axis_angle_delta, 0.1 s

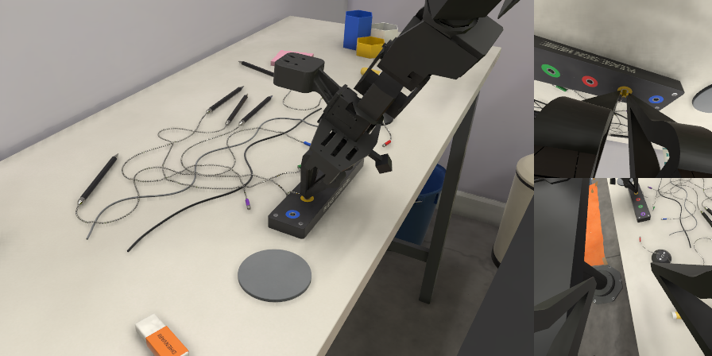R 347 -171 182, -4 66 -75, 99 11 5, 66. L 413 221 33, 48 7 -87, -14 99 1, 10. Camera 140 701 392, 49 -69 -53, -82 -57 0

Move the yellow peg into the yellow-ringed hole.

right position: 0.0 0.0 0.0; rotation: -0.56 -0.72 0.42 0.1
left position: 0.0 0.0 0.0; rotation: 0.40 -0.70 0.58 0.1; gripper: 1.9
